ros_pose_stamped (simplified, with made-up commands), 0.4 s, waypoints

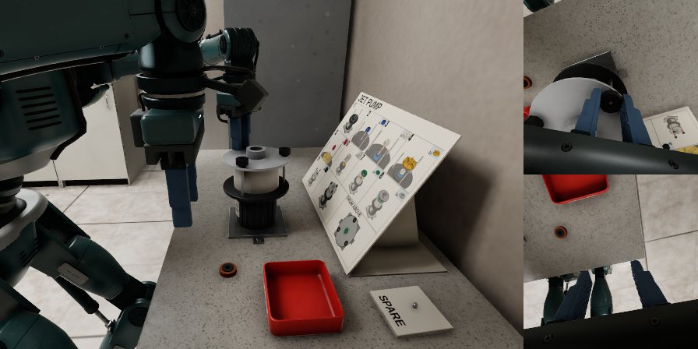R 392 -266 217, 0 1 -100, 1 -100 -1, 50. L 460 87 180, 0 0 -100, 53 85 0, 24. Base. Camera 462 -614 404, 6 92 -40, 100 -6 0
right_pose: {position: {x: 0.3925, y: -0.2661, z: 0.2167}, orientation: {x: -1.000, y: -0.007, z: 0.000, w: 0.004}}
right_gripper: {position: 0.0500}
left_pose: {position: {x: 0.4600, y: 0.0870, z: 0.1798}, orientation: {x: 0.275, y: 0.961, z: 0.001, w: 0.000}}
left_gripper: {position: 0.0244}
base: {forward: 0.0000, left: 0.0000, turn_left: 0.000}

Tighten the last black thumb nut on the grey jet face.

right_pose: {position: {x: 0.3923, y: -0.2663, z: 0.2167}, orientation: {x: -1.000, y: -0.007, z: 0.000, w: 0.005}}
left_pose: {position: {x: 0.4593, y: 0.0864, z: 0.1798}, orientation: {x: 0.275, y: 0.961, z: 0.001, w: 0.000}}
left_gripper: {position: 0.0375}
base: {forward: 0.0001, left: 0.0000, turn_left: 0.000}
